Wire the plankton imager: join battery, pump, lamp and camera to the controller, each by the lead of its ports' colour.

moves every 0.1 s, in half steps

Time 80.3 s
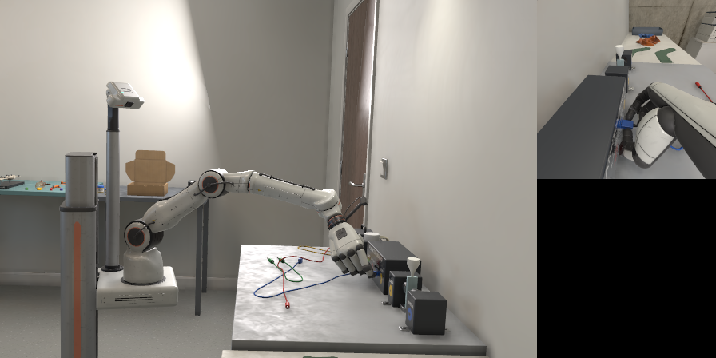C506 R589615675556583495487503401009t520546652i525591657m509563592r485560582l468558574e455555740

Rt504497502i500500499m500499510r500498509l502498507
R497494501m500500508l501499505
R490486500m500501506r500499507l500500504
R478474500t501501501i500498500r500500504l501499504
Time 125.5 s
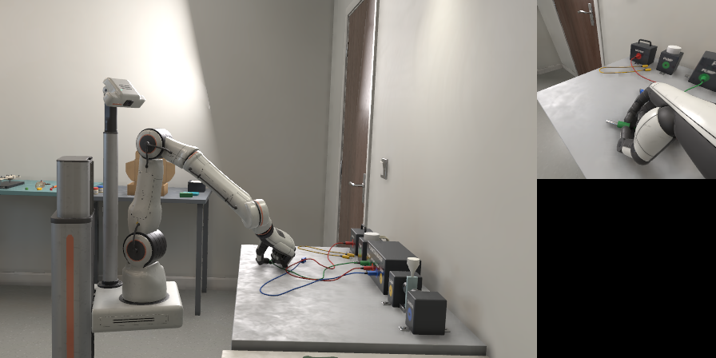C506 R507624729478587545590501543000t524551654i526580656m509562593r486558583l470558575e407519706

hold
R500490500m500501497r500502498l500501498
R500476500
R506454502500508500500
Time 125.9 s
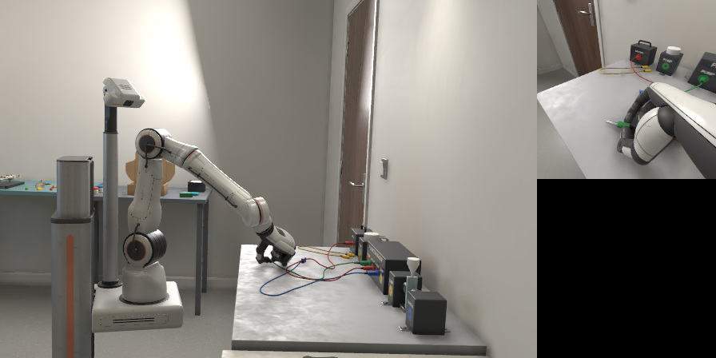C506 R507622729478587544590501543000t524551654i526580656m509563589r486560580l469559572e406519706

R514440505500518500500t501507497i501493497m500501500r499502499
R521450505498526499500t501508497
R527470506497532501500t502509496i502491496
R530486509499536502500t502510496i502490495
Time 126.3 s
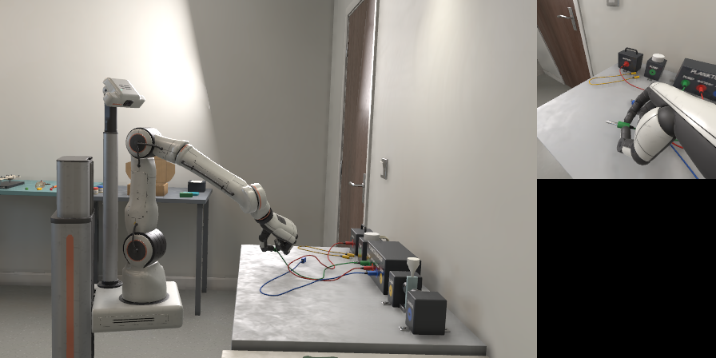C506 R512612730486587547597501526000t524551654i526580657m509564589r485561579l469560572e397519709

R532494507498538499500
R529498508498538499500
R529498508497538501500
R529500508497538501500
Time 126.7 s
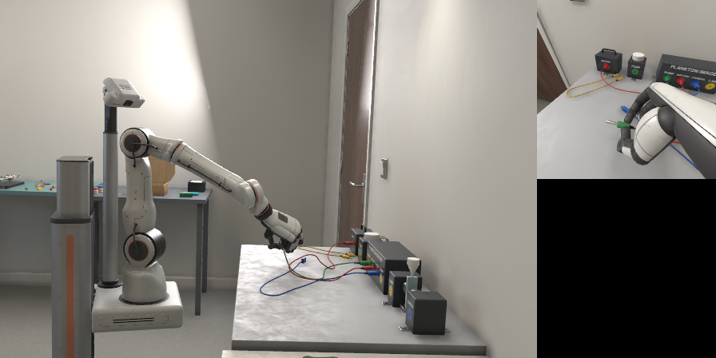C506 R519611732499587549600503498000t524551654i526580657m509564589r485561580l469560572e392519709

R529500508497538501500
R527498506497534501500
R526498508498530499500
R524498507498528499500
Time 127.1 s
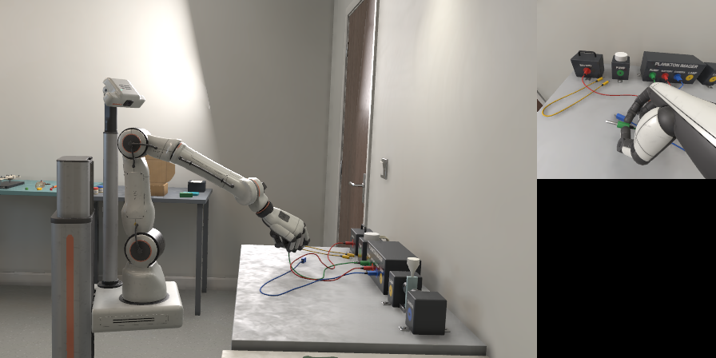C506 R526611733510588547596504473000t524551654i526580657m509564589r485561580l469560572e390519708

R523498506497528501500
R520498506497526501500
R520498506498526499500
R521500505500526500500
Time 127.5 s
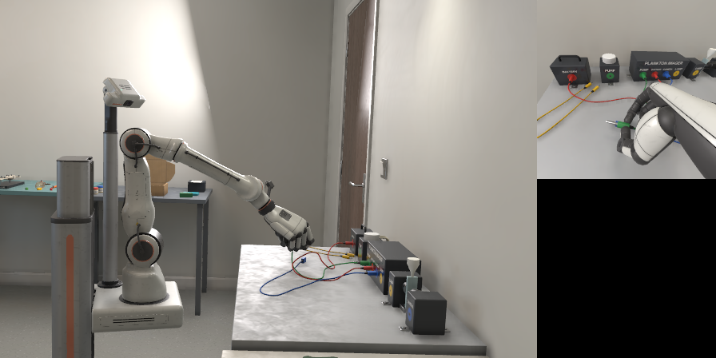C506 R531611735519588543589503454000t524551654i526580657m509564589r485561580l469560572e392519707

R521498505499528502500
R524498507499530502500
R529498508499534502500
R532498507499538502500
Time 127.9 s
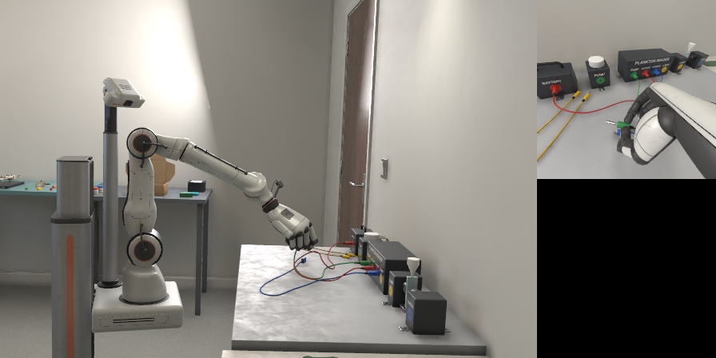C506 R537611736527588538576505436000t524551654i526580657m509564589r485561580l469560572e398519708

R532496507500538500500
R530496509500538500500
R532498510499538502500
R532498510499538502500
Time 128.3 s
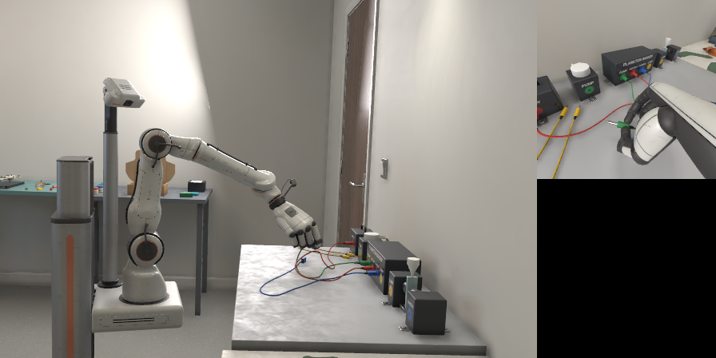C506 R544610738536589529555505417000t524551654i526580657m509564589r485561580l469560572e408519711

R530498509499538502500
R530498509500536500500
R532500510500536500500
R532500510501536503500
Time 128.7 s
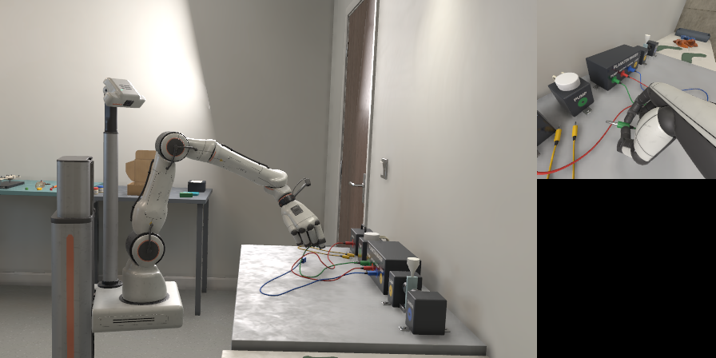C506 R552610739542589518530506405000t524551654i526580657m509564589r485561580l469560572e421522718

R536502510501536503500
R545508509502534501500
R555518508500530500500
R552522506500520500500
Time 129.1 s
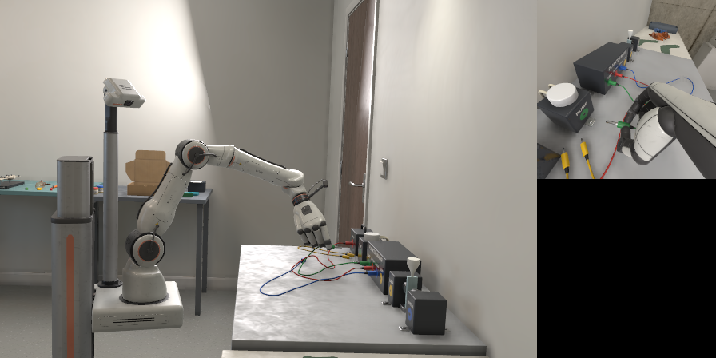C506 R562612741544590508504507400000t524551654i526580657m509564589r485561579l469560572e438530726

R542520502
R527512499501502498500
hold
Rt501508496i501492496
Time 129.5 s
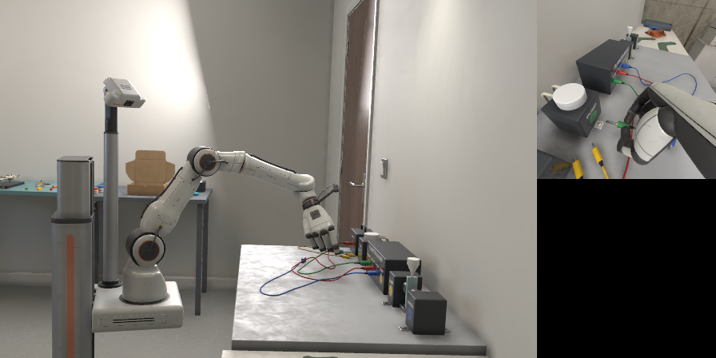C506 R568615741544590506500507400000t524551654i526580657m509564589r485561580l469560572e445534729

Rt501505497i501495497
Rt501504498i501496498
R504500498499500497500
R513502499500502493500
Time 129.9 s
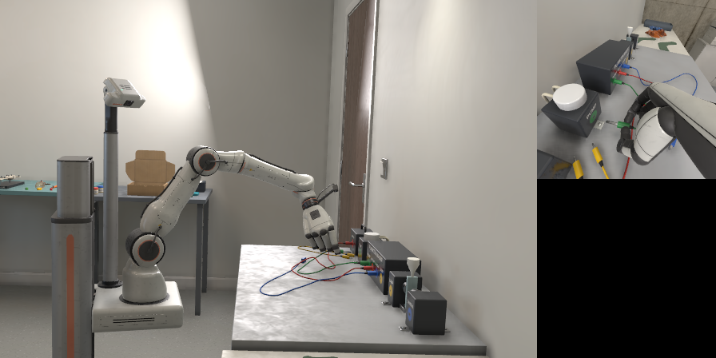C506 R569615741545589506500507400001t524550654i526580657m509564589r485561580l469559572e444534729

R519504501501504488500
R523502501499506487500
R522500500500504490500
R519500501
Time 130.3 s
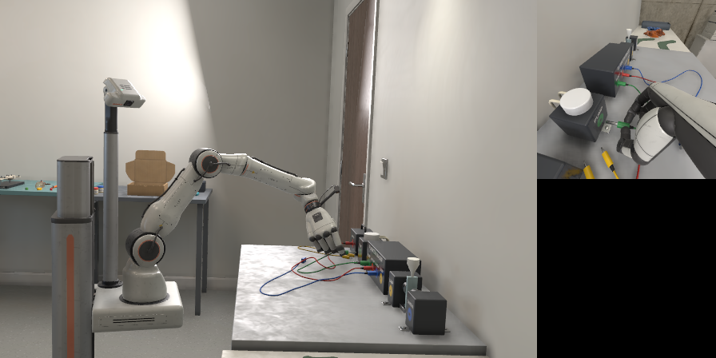C506 R574616741552586504497507400001t524550654i526580657m509564589r485561580l469560572e447536730

R514498500
R511498498501500498500
R508498498
R510498500
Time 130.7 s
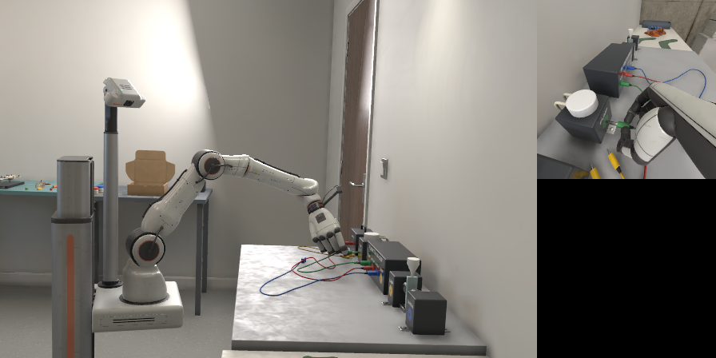C506 R577616742553585504497507400001t524550654i526580657m509564589r485561580l469560572e449537730

R510498500
R508498498
R506496499
hold
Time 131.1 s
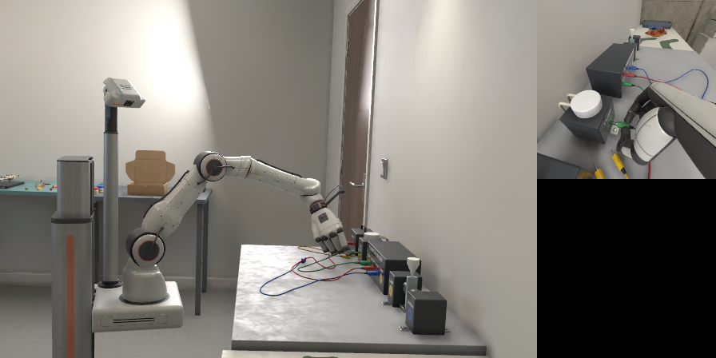C506 R579615742553585505497507400001t524550654i526580657m509564589r485561580l469559572e450539731

hold
R499498497t501506498i501494497m500500501l501500501
R501498498t501511495i502490494m500499502r500499501l501499502
R506498499t502516493i503485492l501499501
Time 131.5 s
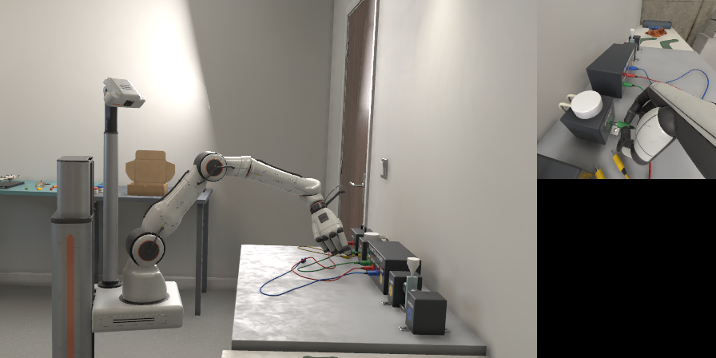C506 R579615742553585505497507400000t524550654i526580656m509564590r485561580l469559573e451539731

R507500500m499500500
R508498498t503517492i503484491m500500499r500501499l500500499
R510498500t503520490i502480489
R509498501t504524487i502477485m500500499l500501499
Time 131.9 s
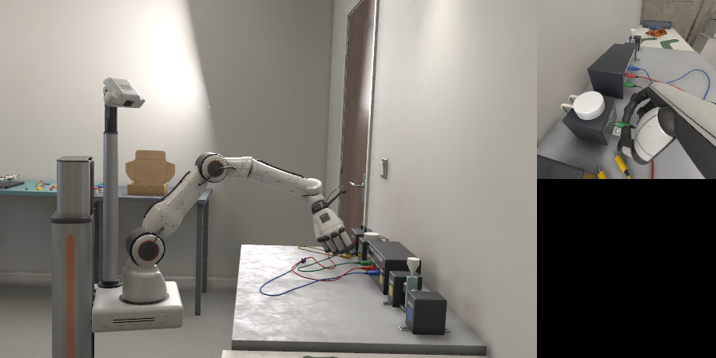C506 R581616741553585504497507400000t523552654i532580657m509564590r486561580l469559573e452540731

R508498503t505527485i499474483
R507500500t507529483i503471480
R508500498t508526486i505474483r500501499
R510500500t508529483i505472480
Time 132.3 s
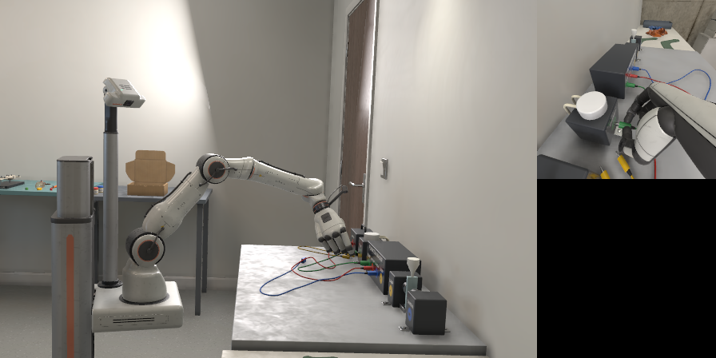C506 R582615742553585504497507400000t521552654i527580657m509564589r486561580l468560572e453541732

R510500500t509532480i507469477r500500499
R512502501i507469477
R513500499
R514500500t508532481
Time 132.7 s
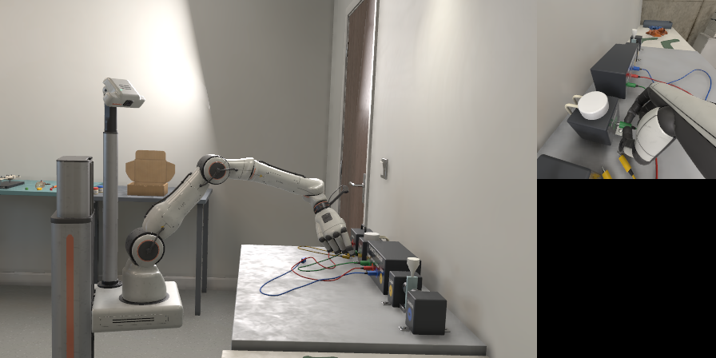C506 R583615742553585504497507400000t521552653i526580657m509564589r486561579l468560572e453542732

R517502500
R520502499
R520502499
R517502500
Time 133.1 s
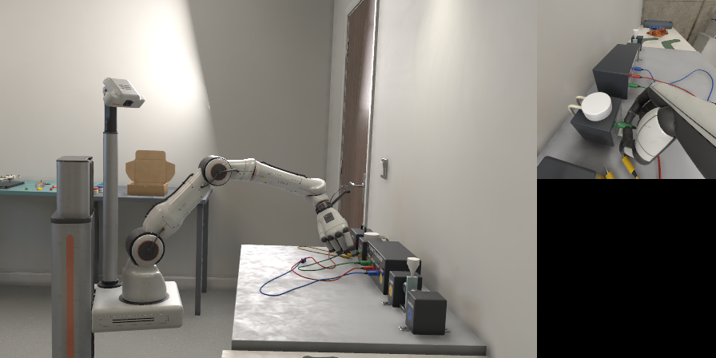C506 R585615742553585504497507400000t520553653i526580657m509564589r486561579l468560572e455543732

R516502501
R513502502
R510502500
R506502499
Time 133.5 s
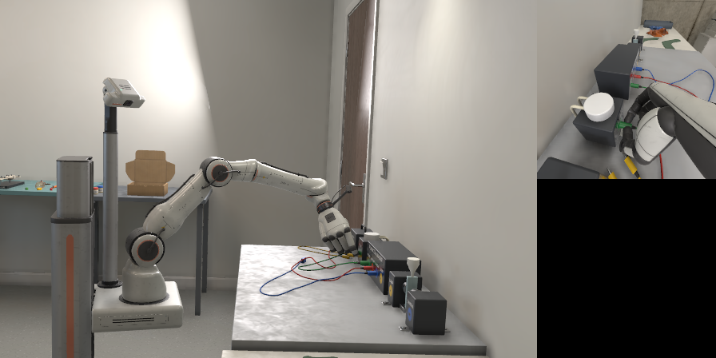C506 R586615742553585504497507400000t520553653i526580657m509564589r486561579l468560572e456544732

R503502499
hold
R502502501
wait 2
R500502500
Rt507524486i506475484
Rt502509496i502491495
Rt500499500i500501500
Rt500499500
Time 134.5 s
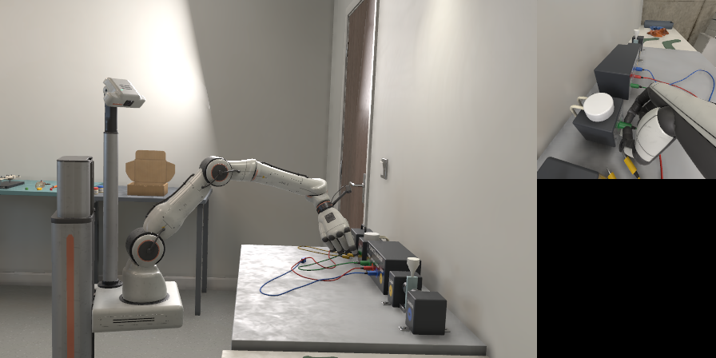C506 R586615742553585505497507400000t520552654i526581657m509564589r486561579l468560572e455543732

R500504500t500498500i500502500
Rt500497500i500502500
Rt501494500i499506500m500499502r500499502l500499502
Rt503492501i499508500m500499508
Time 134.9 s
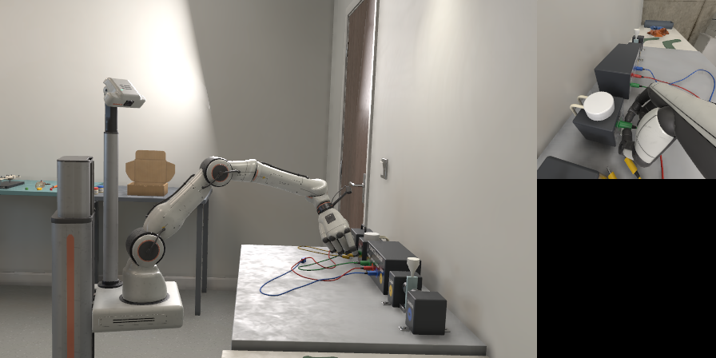C506 R586616742553585505497507400006t521547654i525586657m509563590r486561580l468559573e456543732

Rt503495501m500499508r500497508l501497507
Rt503499501i500502500m500500509r500498505l502496506
R497496498i500499500m500500508r500496506l502498507
R491486499m500499507r500499507l501499505
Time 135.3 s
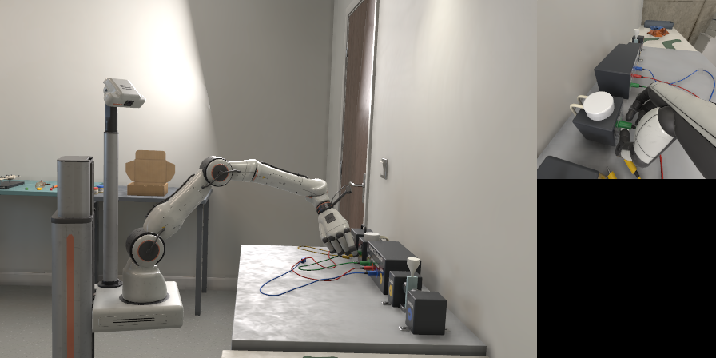C506 R585615742553585504497507400010t524544655i525589657m509562602r486557588l470555580e455543732

R482476498t500503500i500497500m500500505r500499507l501500505
R465462498t500504499i500497499m500500502r500501504
R450456502t501511496i501491495m500500497r500501499l500501499
R437464525499500502500t500503500i500496500m500500501r500500501l500500501
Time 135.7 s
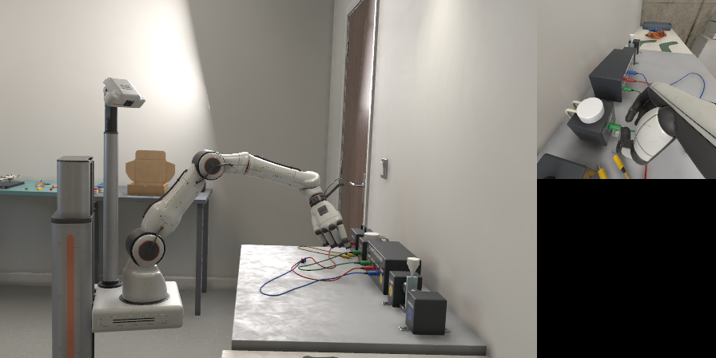C506 R577608743553585505497507400000t525551653i526584654m509562603r486557592l470556583e449538731

R433480549496498502500t501503498i501495498m500500499r500500499l500500499
R434494569496496502500t501511495i502487495m500500498r500501497l501500498
R436502580496496502500t500500501i500498501m500500501r500500501l501500501
R441508583494498501500t500502500i500497500m500500501r500500501l501500500
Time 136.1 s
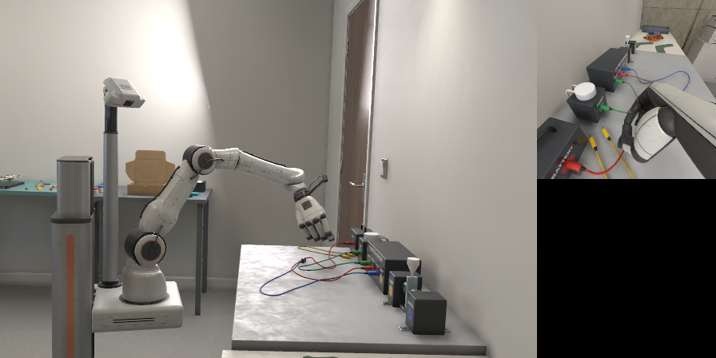C506 R563607758552585503500504400000t525556652i526578654m509561603r486557592l470555583e441534734

R442510584494498501500t500503500i500497500m500500496r500500496l501501496
R442510584496496502500t500498502i500501501m500501501r500500501l500500501
R444510583497496501500t500502500i500498500m500501500r500500499l500500499
R445516584497496501500t499497503i499503503m499500503r500500503l500500503
